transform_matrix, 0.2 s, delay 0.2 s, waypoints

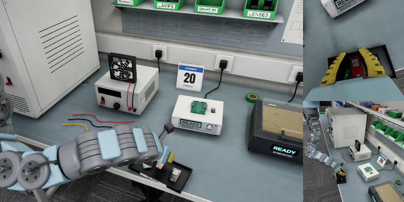R 600 239 42, 9 61 -79, 99 -14 0, 28. Base. Camera 767 -290 672, -31 75 -58, 93 37 0
matrix: 0.110 0.990 0.090 0.600 0.778 -0.142 0.612 0.239 0.619 0.003 -0.786 0.042; gripper: 0.028
base: 0.000 0.000 0.000

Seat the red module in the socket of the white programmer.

matrix: 0.114 0.989 0.093 0.607 0.777 -0.147 0.613 0.270 0.620 0.002 -0.785 0.071; gripper: 0.023
